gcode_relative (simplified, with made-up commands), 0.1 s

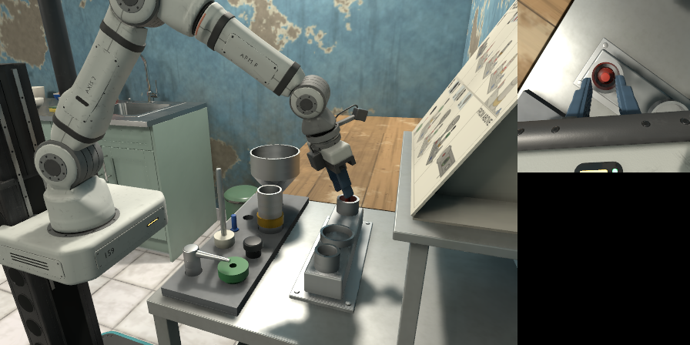R 664 184 107, 29 23 -93, 64 -77 0, 29. Camera 774 -539 417, -37 86 -35, 92 38 -4

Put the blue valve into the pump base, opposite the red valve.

G91 G1 X-19.1 Y-7.5 Z8.0 A-0.5 B0.5 C-6.4 S29.5
